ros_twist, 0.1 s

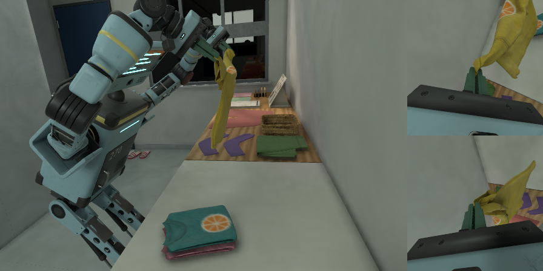R 591 -206 542, 67 42 -61, -72 18 -68, 3. L 591 225 541, 68 -43 -60, -71 -17 -68, 4. Base. Camera 724 -956 556, -22 92 -31, 97 21 -7

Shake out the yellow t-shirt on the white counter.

right_twist: {linear: {x: -0.105, y: -0.011, z: -0.263}, angular: {x: 0.00, y: 0.00, z: 0.00}}
right_gripper: {position: 0.003}
left_twist: {linear: {x: -0.104, y: 0.007, z: -0.262}, angular: {x: 0.00, y: 0.00, z: 0.00}}
left_gripper: {position: 0.001}
cmd_vel: {linear: {x: 0.000, y: 0.000}, angular: {z: 0.00}}
